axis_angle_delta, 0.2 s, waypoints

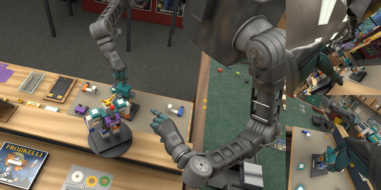R 360 -133 191, 1 5 -100, -14 99 5, 32, tips 15 15 124, 15 79 125, 7 44 74, -10 40 66. L 355 186 242, 6 -76 -64, -6 64 -76, 72, tips 15 12 123, 15 -106 124, 6 -43 75, -10 -40 67. Base. Camera 671 593 979, -34 -57 -75, -89 46 6

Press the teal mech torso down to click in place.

right position: -0.2 -0.2 -1.3; rotation: -0.95 0.30 -0.13 0.7; gripper: 3.2; thumb: 0.0 0.0 0.0; index: 0.0 -0.1 0.0; middle: 0.0 -0.1 -0.1; ring: 0.0 0.0 0.0
left position: -0.1 0.0 0.0; rotation: 0.20 0.21 0.96 0.6; gripper: 7.1; thumb: 0.0 0.0 0.0; index: 0.0 0.0 0.0; middle: 0.0 0.0 -0.1; ring: 0.0 0.0 0.0
base: 0.0 0.0 0.0
